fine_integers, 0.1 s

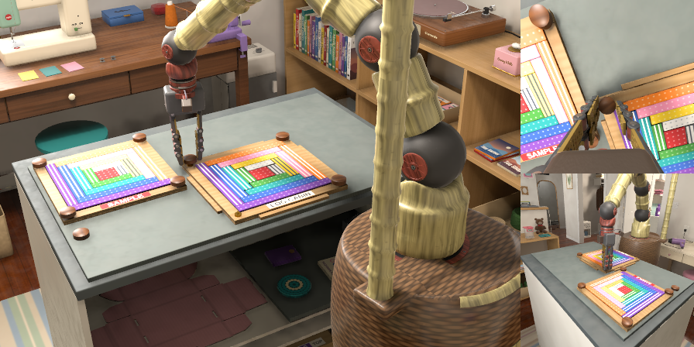R 670 113 58, 0 0 -100, -45 -89 0, 34. Base. Camera -697 990 920, 68 -54 -50, -64 -77 -3
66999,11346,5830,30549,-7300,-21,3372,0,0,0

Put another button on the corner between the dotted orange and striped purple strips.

66908,11431,5785,30552,-7299,-36,2357,-9,3,0
